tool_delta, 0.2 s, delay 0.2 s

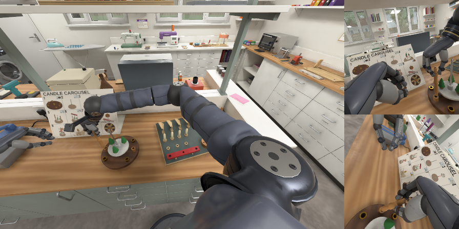R -383 463 359, -1 100 -2, -92 0 39, 11, tips 15 31 124, 25 57 126, 7 56 125, -10 43 56, -22 42 51. L -534 425 292, 53 78 34, 0 40 -92, 5, tips 15 -37 125, 21 -57 126, 4 -57 126, -12 -57 122, -28 -60 109. Base. Head -41 43. Camera 637, 0 68 73, 100 0 0

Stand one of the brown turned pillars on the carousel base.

R498500509499499500489t502513496i497490496m500495498r500499500l501499500 L500500500500500500501t500501501i500500500m500500500r500500500l500501500 B500500500 E500500
